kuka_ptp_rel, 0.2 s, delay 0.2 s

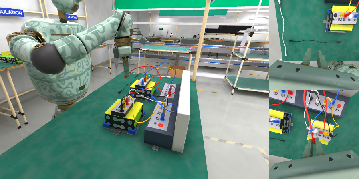R joints 97 30 -66 97 136 -136 90, 525 -128 237, 10 5 -99, 45 -89 0, 11. L joints 110 83 -74 132 147 -125 83, 369 343 251, 14 -3 -99, -20 -98 0, 20. Torso joints 266. Base. Camera 752 -695 431, -29 86 -41, 95 32 1

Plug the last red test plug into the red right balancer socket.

R: PTP_REL {A1 -5.41, A2 0.73, A3 9.61, A4 -1.22, A5 -4.35, A6 -0.10, A7 -12.12}
R: GRIP(0.0)
L: PTP_REL {A1 -0.08, A2 0.02, A3 -0.04, A4 -0.02, A5 -0.14, A6 0.11, A7 -0.12}
